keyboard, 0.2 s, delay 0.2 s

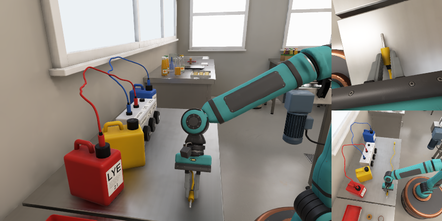R 72 481 570, -8 90 -43, -98 0 19, 16. Camera 497, -1 34 94, 100 2 0

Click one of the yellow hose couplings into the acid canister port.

> d1 r17 w3 x16
